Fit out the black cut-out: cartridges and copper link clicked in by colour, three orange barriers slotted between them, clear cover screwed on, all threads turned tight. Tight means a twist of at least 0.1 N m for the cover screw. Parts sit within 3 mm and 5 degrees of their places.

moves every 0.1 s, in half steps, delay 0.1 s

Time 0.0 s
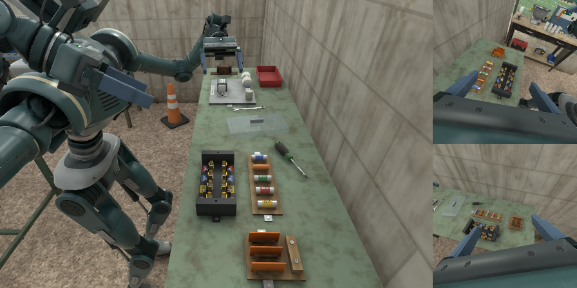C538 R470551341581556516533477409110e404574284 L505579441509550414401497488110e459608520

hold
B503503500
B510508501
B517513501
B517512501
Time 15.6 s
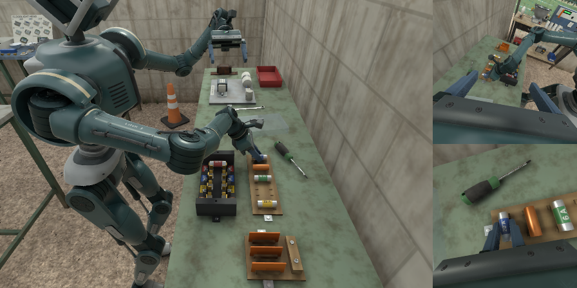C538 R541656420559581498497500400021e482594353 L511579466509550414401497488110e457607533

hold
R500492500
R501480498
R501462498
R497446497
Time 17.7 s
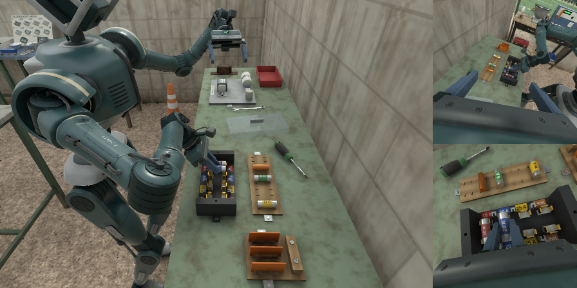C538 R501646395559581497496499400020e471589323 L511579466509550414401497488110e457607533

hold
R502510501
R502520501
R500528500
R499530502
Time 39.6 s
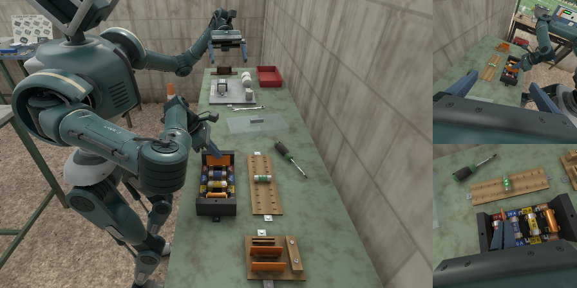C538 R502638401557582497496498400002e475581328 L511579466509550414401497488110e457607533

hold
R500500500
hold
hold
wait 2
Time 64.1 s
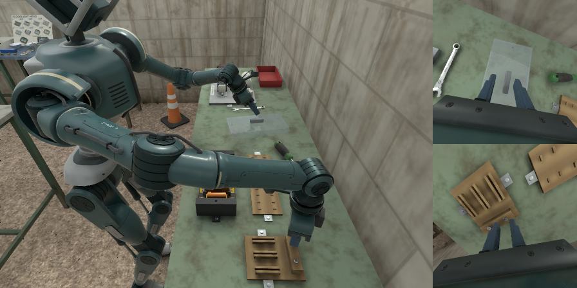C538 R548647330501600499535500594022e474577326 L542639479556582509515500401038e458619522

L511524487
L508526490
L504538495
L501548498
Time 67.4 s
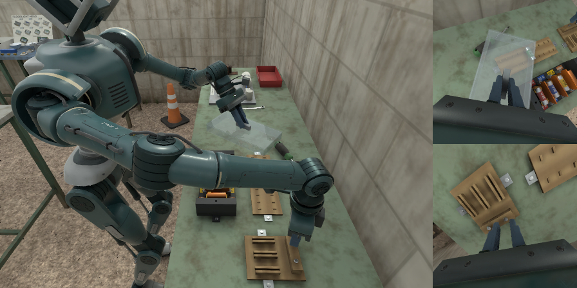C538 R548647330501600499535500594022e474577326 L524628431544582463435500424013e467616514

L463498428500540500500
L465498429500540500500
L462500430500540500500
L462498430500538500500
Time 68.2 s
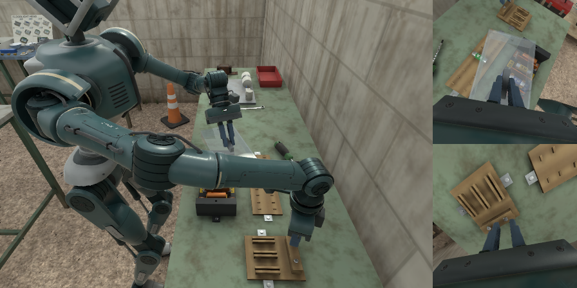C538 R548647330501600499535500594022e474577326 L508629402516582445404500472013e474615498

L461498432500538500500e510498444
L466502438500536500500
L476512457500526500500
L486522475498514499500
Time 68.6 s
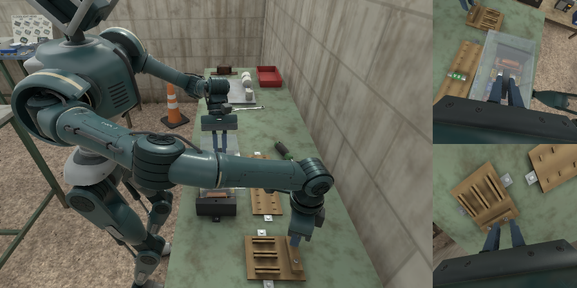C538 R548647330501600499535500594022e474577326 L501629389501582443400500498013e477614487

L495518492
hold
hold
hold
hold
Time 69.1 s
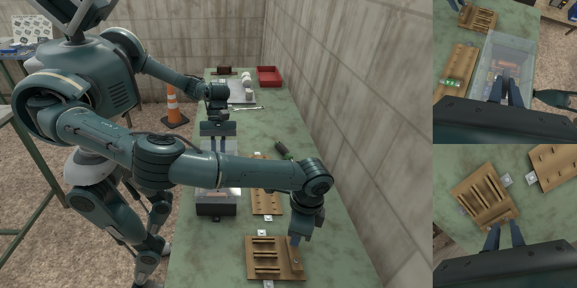C538 R548647330501600499535500594022e474577326 L500632387499582442400500502013e476615485

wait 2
L497502503502502501500
L493506506
L493512506
L494514504
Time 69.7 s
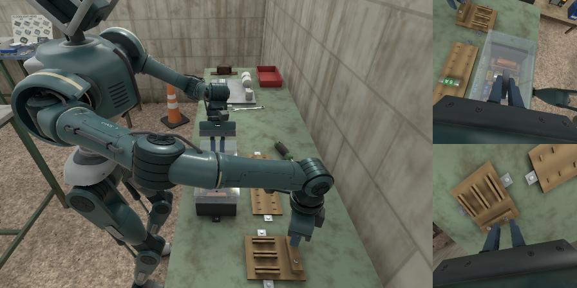C538 R548647330501600499535500594022e474577326 L499633387498582443400500503013e476615485

L497514503500502500500
L499512502
L500508500
L500506500
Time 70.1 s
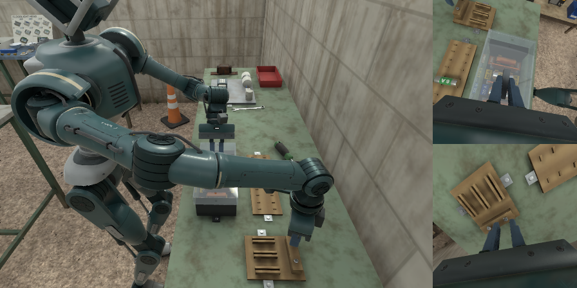C538 R548647330501600499535500594022e474577326 L498636388498582442400500503013e475617486

hold
hold
L500512500
L500524500
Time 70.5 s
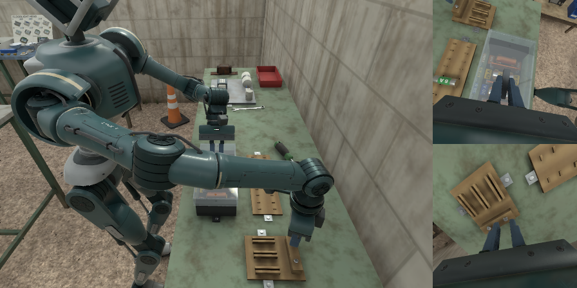C538 R548647330501600499535500594022e474577326 L498637388498582443400500503013e475617486

L499534502
L499532502
L500520500
hold
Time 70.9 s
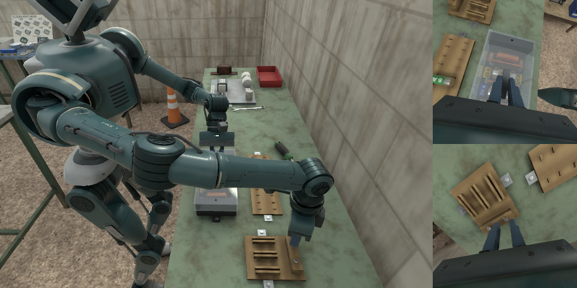C538 R548647330501600499535500594022e474577326 L499643388498582443400500503013e473619487

hold
hold
R499516504 L500504500502500501517
R498530506503498499500 L500502500
R499532504
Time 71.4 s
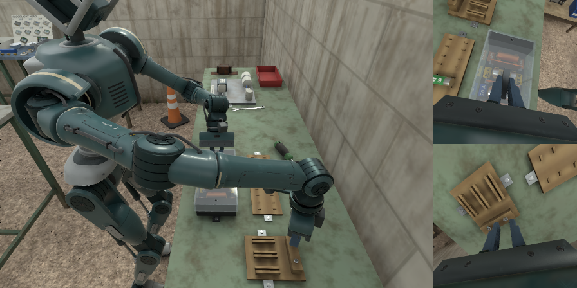C538 R548648330501600499535500594022e474577326 L499643388498582443400500503014e473620487

R498522499500500500478 L500498500
R500510500
R499504502
hold
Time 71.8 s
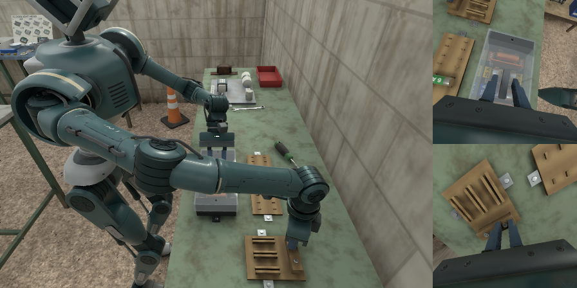C538 R548652331501600500534500594011e474580327 L498643388498582443400500503030e473619487

hold
hold
R500490500 L500476500
R500476500500498500500 L501448503
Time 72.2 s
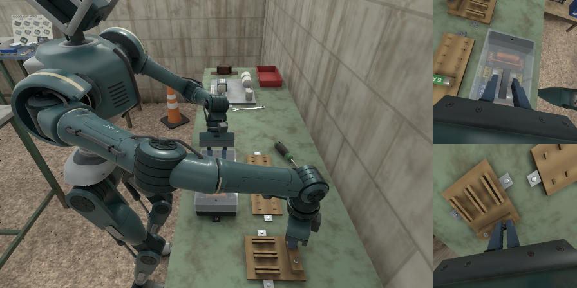C538 R548652331501600500534500594009e474579327 L498643388498582443400500503030e473619487

R501448498500490500500 L500426522
R496426500500478500500 L499424547
R475418516500468500500 L498446578
R449428532500460500500 L497474599e482502581
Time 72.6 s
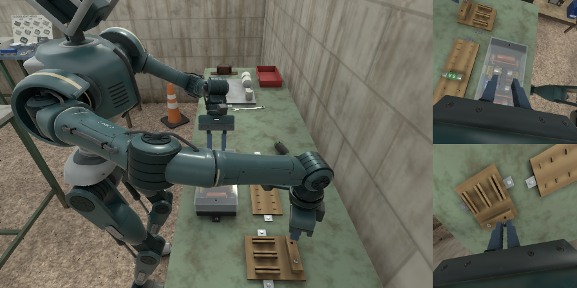C538 R547641331502600500524500597009e473575324 L498629394498582443400500503030e476614490

R423456546499456502500 L497492610500500500500
R404484556501456503500e448470444 L496498612
R398500560501458503500e450478451 L496498612
R398500562501458503500 L496498612
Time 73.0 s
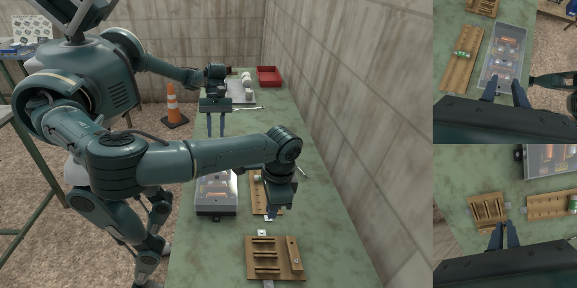C538 R531633341502600500494500600009e464567313 L498626417499582443400500503030e471614508

R397500564499456502500 L498498613
R398500562499458502500 L496498612
R401504559501462503500 L496498612
R411510554501470503500 L497496610
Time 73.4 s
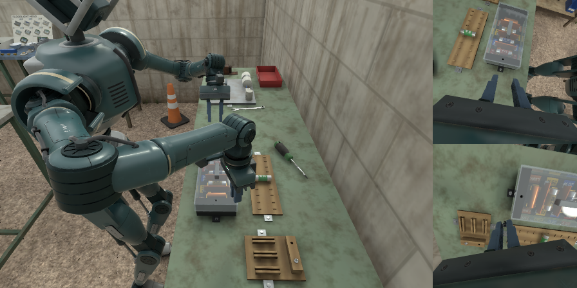C538 R510633354501600499464501593009e455565305 L497626440498582443400500503030e460612527

R439522537502484501500 L499496611
R470530518 L499498611502500501500
R492524505 L498498606
L497498599
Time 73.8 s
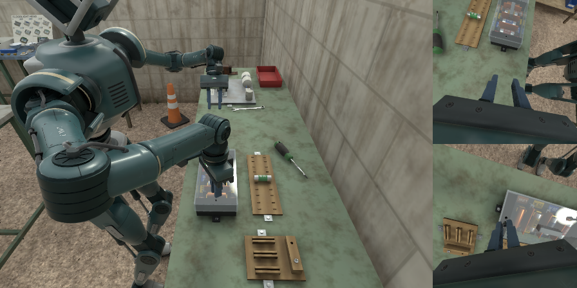C538 R499638360501600500455500589009e453566303 L496625463498582443400500503030e446605542

L498498578
L498498551
L502500524
hold
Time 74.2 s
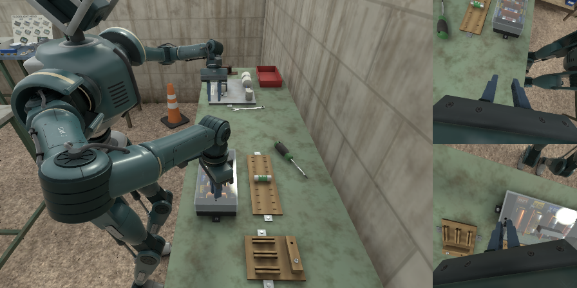C538 R499638360501600500455500589009e453567303 L496624477498582443400500503030e436599549

R500500500500498500500 L500500500
hold
hold
L500500500501500498500
hold
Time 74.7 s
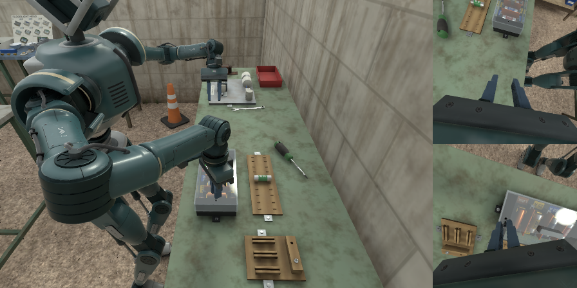C538 R499638360501600500454500589009e453567303 L496625478498582443400500503030e436598549

hold
R499506502
R499514504497500501500
R499518504
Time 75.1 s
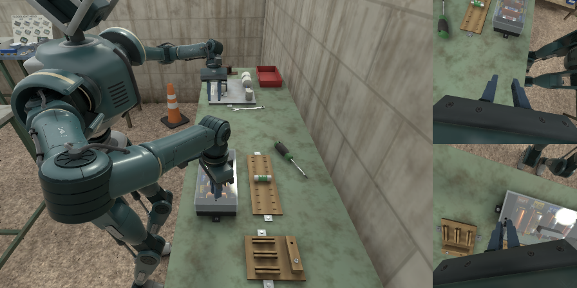C538 R499639360501600500454500589009e453567303 L496625478499582443400500503030e436598550

R499520502
R500518500
R500516500 L500500500
R500510500
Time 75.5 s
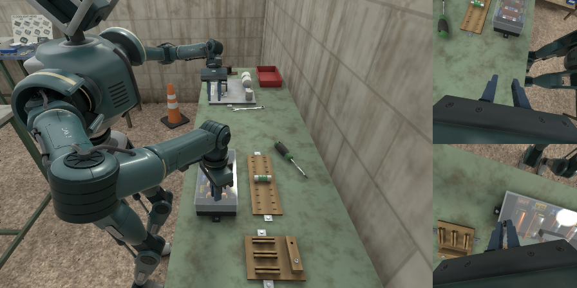C538 R499643361500600499454501589009e455568304 L496625478499582443400500503030e436598550

hold
hold
R500502500501548498500e501494503
R500502500501596498500
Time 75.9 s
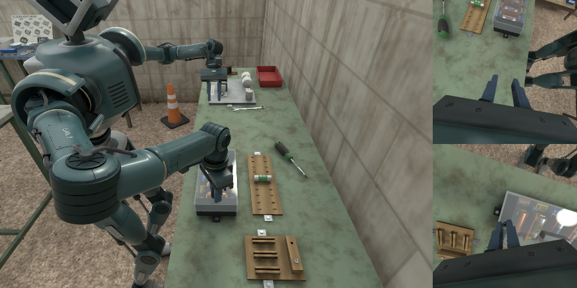C538 R499644361500600499454501589009e455569304 L496625478499582443400500503030e436598550

R500502500501620498500
R500502500501622498500
R500502500501620498500e500498500
R500502500501622498500
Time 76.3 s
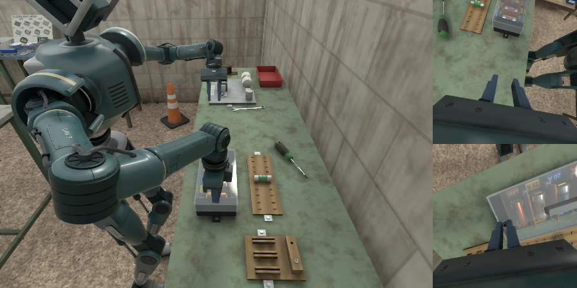C538 R499644360501600499526501596009e455569304 L496625478499582443400500503030e436598550

R500502500501624498500
R500502500501620498500
R499502502501620498500e500502500
R499502502501620498500
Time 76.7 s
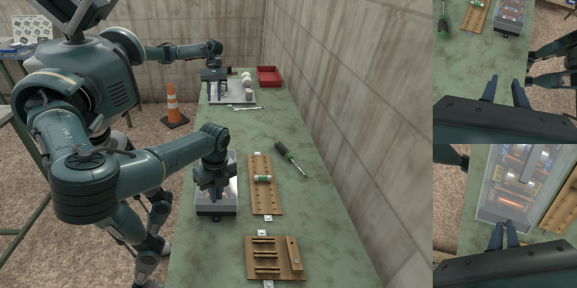C538 R499644360501600498591500542009e454569304 L496625478499582443400500503030e436598550

R499502502501622498500
R499502502501620498500e500500500
R499502502501622498500 Le503508497
R501502503499620497500e503498503
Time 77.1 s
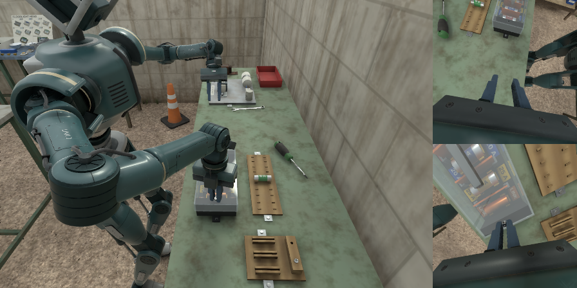C538 R499644360501600499591499459009e454569304 L496625478499582443400500503030e436598550

R501502503499620497500
R501502503501620498500
R501502503501620498500e499500497
R501502503501622498500
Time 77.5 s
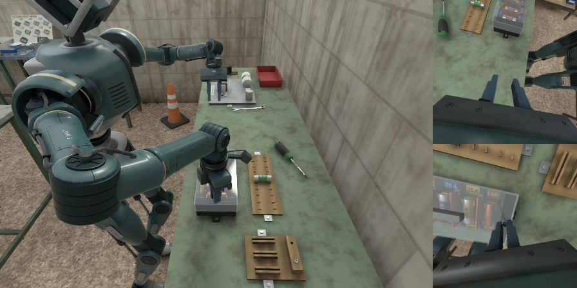C538 R499644360500600498529498404009e455569304 L496624478499582443400500503030e436599549

R502502501499620497500
R502502501499622497500e500502500
R502502501501620498500
R502502501501620498500
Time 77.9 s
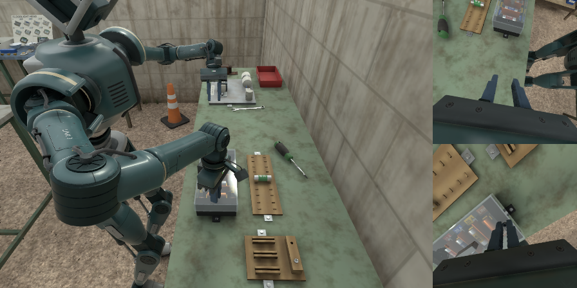C538 R499644361500600498447499415009e455569304 L496625478499582443400500503030e436599549

R502502501501620498500e500500500
R502502501501622498500
R502502501501620498500
R502502501501612498500
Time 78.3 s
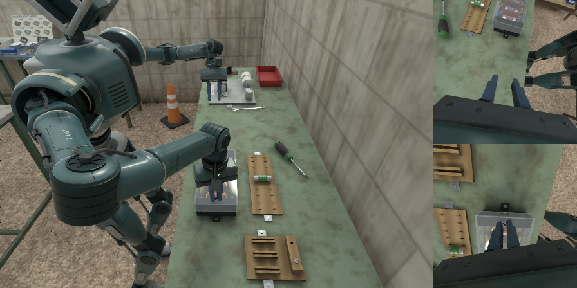C538 R499644361500600499401500485009e455570304 L496624478499582443400500503030e436599549

R500502500500574500500e500498500
hold
hold
hold
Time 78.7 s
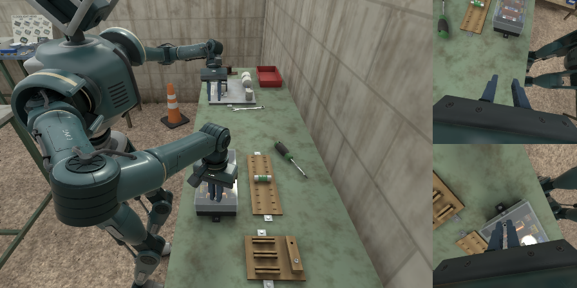C538 R499644361500600499408501538009e455570304 L496625478499582443400500503030e436599549

R500502500500500500510
R500502500500500500508
hold
hold
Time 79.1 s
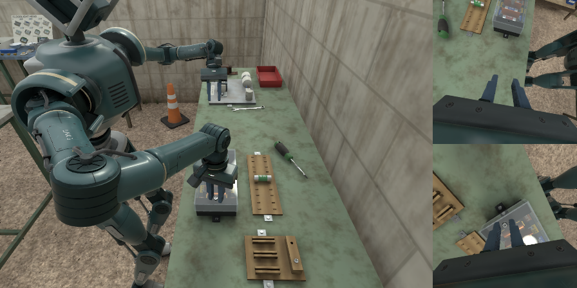C538 R499644361500600499408501538017e455570304 L496625478499582443400500503030e436599549

R500498500500472500500
R500500500500426500500
R500500500500390500500
R500500500499378502500e502496501
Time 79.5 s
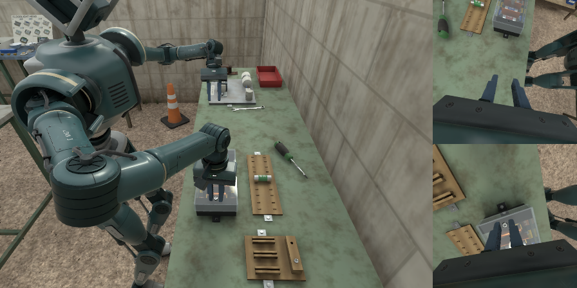C538 R499644361500600499400500506017e454570304 L496625478499582443400500503030e436599549

R500500500499376502500
R500500500500376500500
R501500498500376500500e498498499
R501500498499374502500
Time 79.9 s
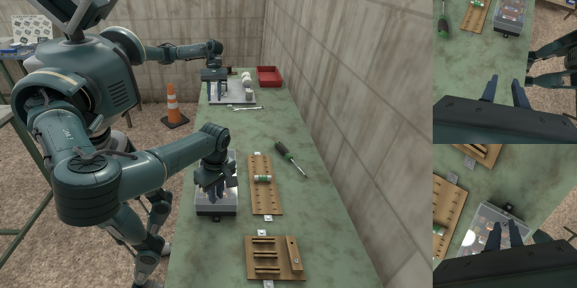C538 R499644361501600499432499427017e455570304 L496625478499582443400500503030e436598549

R500500500499374502500
R500500500501376503500e500496500
R500500500502376501500
R500500500500376500500
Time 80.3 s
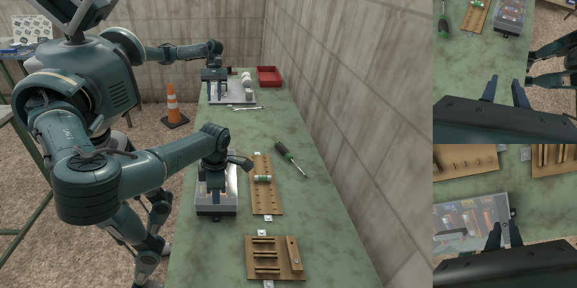C538 R499644361500600498514498401017e455569304 L496624478499582443400500503030e436599549

R500500500499374502500
R500500500499374502500e500494500
R500500500501376503500
R500500500502376501500
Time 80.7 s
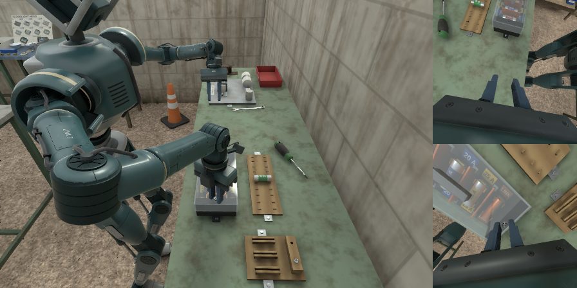C538 R499644361501600498586498449017e455569304 L496625478499582443400500503030e436599549

R502500501500376500500
R500500500500376500500e501492503
R500500500499374502500
R500498500499374502500
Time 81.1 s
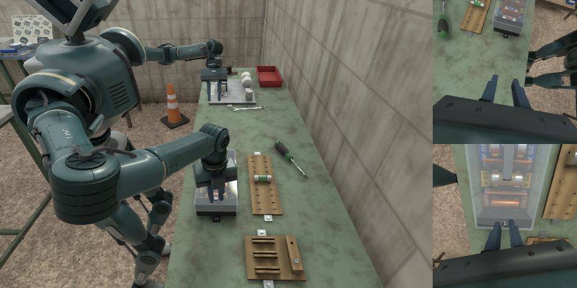C538 R499644361502600499594499534017e455569304 L496625478499582443400500503030e436599549

R500500500499374502500
R500500500499376502500
R500500500499376502500e503496503
R500500500501376503500
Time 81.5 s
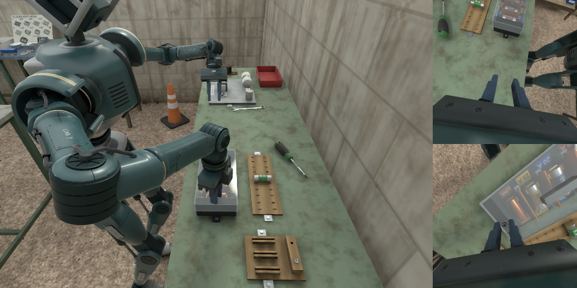C538 R499644361501600499532501595017e455569304 L496625478499582443400500503030e436599549

R500500500501374503500
R500500500499376502500e499498497
R500500500500396500500
R499500502500432500500
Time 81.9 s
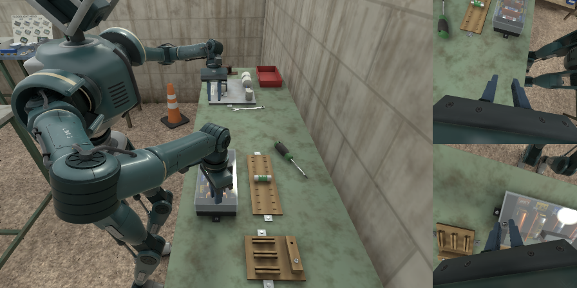C538 R499644361501600499448501585017e455568304 L496624478499582443400500503030e436599549

R498502499500464500483
hold
R500500500
hold
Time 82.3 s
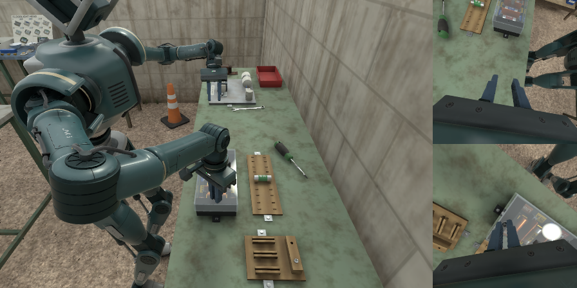C538 R499644361501600499429501571010e455568304 L496625478499582443400500503030e436599549

R500500500500526500500
R500500500500570500500e500496500
R500500500500604500500
R500500500500616500500
